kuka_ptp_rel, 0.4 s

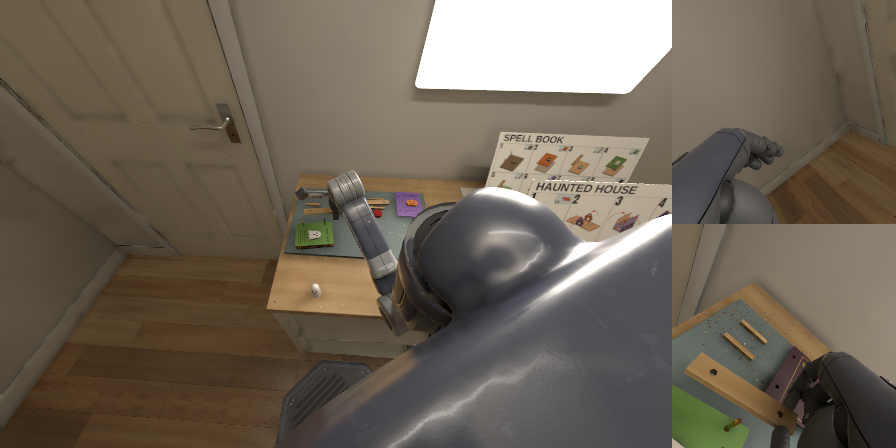R joints 52 17 -37 110 -5 -89 24, 455 -369 74, 1 0 -100, 78 -62 1, 8, tips 18 31 106, 18 62 108, 6 45 62, -10 42 56, -22 42 51. L joints 96 47 -25 136 68 -110 27, 310 393 299, 35 -11 -93, -84 -48 -25, 96, tips 15 12 123, 21 -106 124, 4 -106 125, -13 -107 122, -28 -104 102. Torso joints 572. Base. Head -41 52. Camera 88 -49 627, 47 -41 -79, -66 -75 0

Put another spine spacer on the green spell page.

R: PTP_REL {A1 -3.18, A2 -1.52, A3 -1.88, A4 0.91, A5 -3.29, A6 -0.48, A7 3.62}
R: GRIP(0.0)
